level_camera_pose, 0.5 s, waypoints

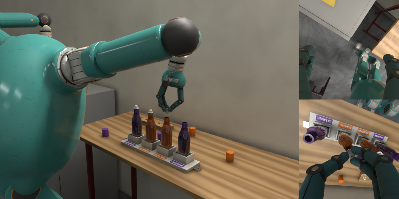R 71 300 994, -15 99 8, -90 -17 40, 2, tips 0 -9 145, 12 12 147, -12 9 147. L -536 205 1444, -1 100 -1, 97 0 -25, 126, tips 0 75 145, 12 -74 147, -12 -74 147. Base. Camera 501, 0 26 97, 100 0 0
R518575499485599508410483540002t500500500i500500500m500500500 L366551611499600499597500475126t500500500i500500500m500500500 B500500500

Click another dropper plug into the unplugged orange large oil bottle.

R517582498486598512410482539000t500501499i500496499m500498499 L366551611499600500597501474126
